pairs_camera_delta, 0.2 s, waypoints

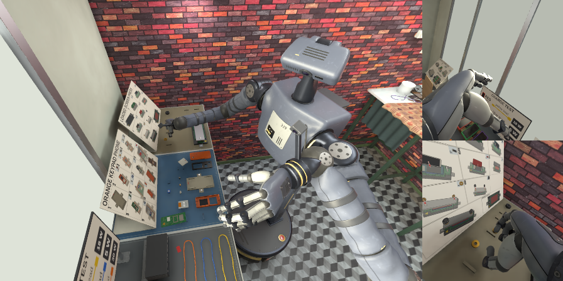R -275 -53 1272, -29 62 73, -37 -78 51, 19, tips 17 23 106, 17 70 107, 6 44 74, -10 40 66, -22 39 59. L 39 116 439, -93 19 33, 23 -41 88, 96, tips 15 12 123, 21 -106 124, 4 -106 125, -13 -107 122, -28 -104 102. Base. Camera 1805, 1 -69 -72

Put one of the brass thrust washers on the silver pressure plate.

R: position x=-11 y=+10 z=+12 rotation rx=-1.3 ry=+4.2 rz=-4.7 grip=+1 thumb thumb_x=+0 thumb_y=-1 thumb_z=+0 index index_x=+0 index_y=+1 index_z=+0 middle middle_x=+0 middle_y=+0 middle_z=+0 ring ring_x=+0 ring_y=+0 ring_z=+0 little little_x=+0 little_y=+0 little_z=+0 | L: position x=+0 y=+0 z=+0 | base forward=+0 left=+0 turn_left=+0.0
